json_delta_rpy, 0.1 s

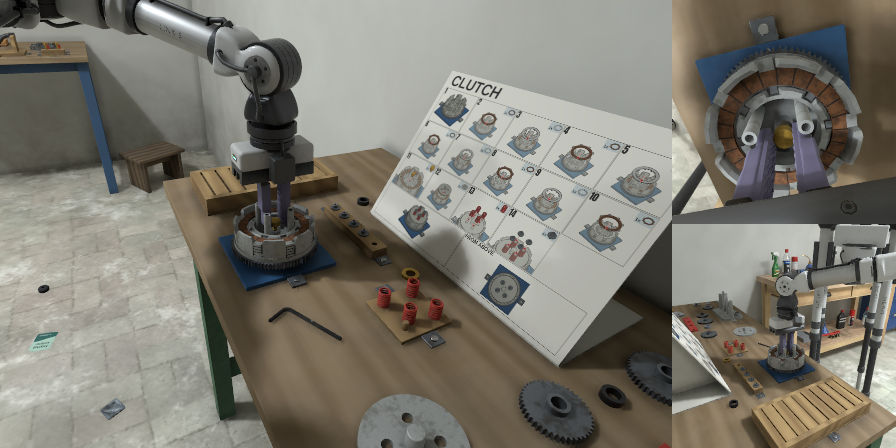R 578 -206 70, 0 0 -100, 74 -67 0, 16. Base. Camera 71 -459 392, 83 25 -51, 31 -95 5

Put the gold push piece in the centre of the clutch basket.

{"arm": {"position": {"x": 0.0, "y": 0.1, "z": -2.2}, "grip": 0.00}}
